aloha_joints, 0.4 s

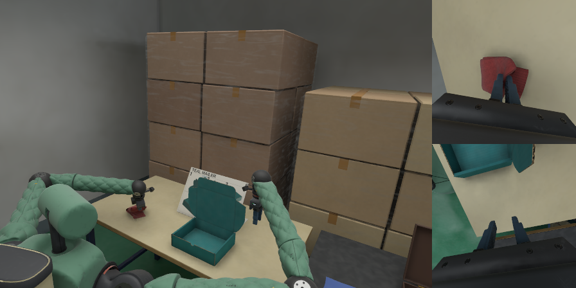R joints 145 84 -120 108 -77 111 -46, 580 -618 230, 0 0 -100, 94 -33 0, 34. L joints 102 36 -99 110 68 -90 25, 801 108 53, 44 22 -87, -65 -59 -48, 7. Torso joints 444. Base. Camera -570 -637 926, 94 19 -28, 21 -98 5
[1.772, 0.626, -1.728, 1.921, 1.195, -1.573, 0.435, 0.06, 2.526, 1.464, -2.100, 1.884, -1.349, 1.941, -0.801, 0.31, 0.444, 0.000, 0.000, 0.000]

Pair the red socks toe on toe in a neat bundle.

[1.774, 0.581, -1.776, 1.949, 1.114, -1.638, 0.500, 0.27, 2.527, 1.464, -2.099, 1.885, -1.348, 1.941, -0.800, 0.31, 0.444, 0.000, 0.000, 0.000]
